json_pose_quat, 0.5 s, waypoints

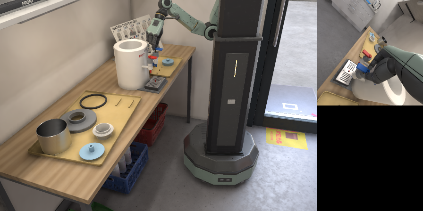R -67 480 1052, 6 15 -99, -92 40 0, 3, tips 19 42 149, 21 72 149, 8 54 76, -13 51 68. Base. Camera -1681 362 1683, 83 6 -55, 4 -100 -4
{"arm": {"position": [-0.067, 0.480, 1.052], "rotation": [0.067, -0.547, 0.833, 0.044], "gripper": 0.003, "thumb": [0.019, 0.042, 0.149], "index": [0.021, 0.072, 0.149], "middle": [0.008, 0.054, 0.076], "ring": [-0.013, 0.051, 0.068]}, "base": [0.000, 0.000, 0.000]}

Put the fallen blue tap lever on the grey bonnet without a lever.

{"arm": {"position": [-0.067, 0.480, 1.040], "rotation": [0.068, -0.547, 0.833, 0.045], "gripper": 0.000, "thumb": [0.020, 0.048, 0.147], "index": [0.022, 0.066, 0.148], "middle": [0.008, 0.054, 0.077]}}
